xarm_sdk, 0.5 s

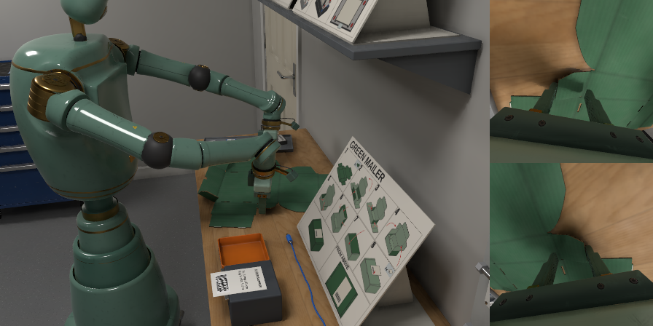R 579 -142 24, -6 23 -97, -6 -97 -23, 52. L 594 135 25, -6 -22 -97, -5 -97 22, 53. Base. Camera 641 -1318 735, -8 89 -44, 100 7 -5
right.set_servo_cartesian([579.2, -142.5, 24.2, -166.9, 3.9, -2.5])
right.set_gripper_position(406)
left.set_servo_cartesian([594.3, 135.5, 24.5, 167.1, 3.0, -3.7])
left.set_gripper_position(408)
base.move(0.0, 0.0, 0.0)

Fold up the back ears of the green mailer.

right.set_servo_cartesian([581.2, -121.0, 48.7, -167.6, 3.9, -2.6])
right.set_gripper_position(403)
left.set_servo_cartesian([593.7, 114.4, 49.3, 167.7, 2.9, -3.7])
left.set_gripper_position(404)
base.move(0.0, 0.1, 0.0)
